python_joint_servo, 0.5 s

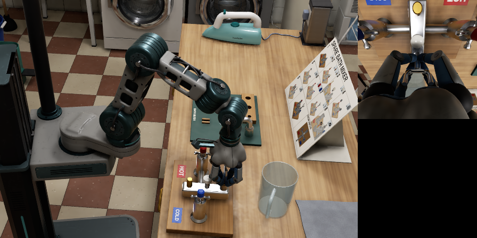R joints 32 -2 11 110 0 59 -63, 503 -261 99, 0 0 -100, 83 55 0, 12, tips 0 -14 157, 15 0 157, 0 16 157, -16 0 157. Torso joints 579. Base. Camera 187 -1316 1221, 12 77 -63, 99 -13 3
arm.servo_j([0.553, -0.028, 0.198, 1.926, -0.004, 1.022, -1.105])
arm.gripper.move(0.012)
arm.move_thumb(0.000, -0.014, 0.157)
arm.move_index(0.015, 0.000, 0.157)
arm.move_middle(0.000, 0.016, 0.157)
arm.move_ring(-0.016, 0.000, 0.157)
torso.move(0.579)
base.move(0.000, 0.000, 0.000)

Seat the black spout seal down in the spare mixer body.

arm.servo_j([0.551, -0.028, 0.192, 1.921, -0.006, 1.032, -1.103])
arm.gripper.move(0.037)
arm.move_thumb(0.000, -0.027, 0.157)
arm.move_index(0.028, 0.000, 0.157)
arm.move_middle(0.000, 0.027, 0.157)
arm.move_ring(-0.028, 0.000, 0.157)
